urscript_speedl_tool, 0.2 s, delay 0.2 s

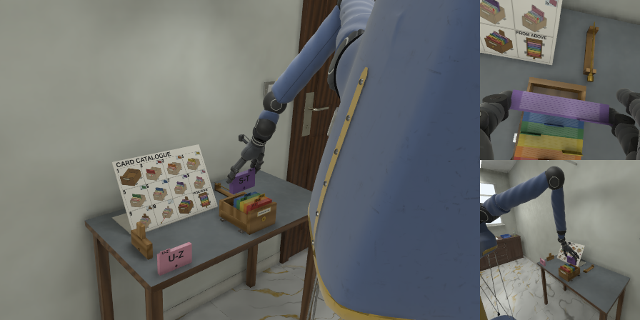R 36 580 1472, -29 88 38, 68 -9 73, 126, tips 0 -71 180, 15 84 178, -15 70 181. Base. Camera 788, 2 33 94, 100 -5 0

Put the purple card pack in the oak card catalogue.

speedl(in_tool([-0.026, -0.013, 0.052, -0.08, 0.01, -0.06]), a=5)
rq_move(69)
set_thumb([0.000, 0.000, 0.000])
set_index([0.000, 0.000, 0.000])
set_middle([0.000, 0.000, 0.000])
set_base([0.000, 0.000, 0.00])
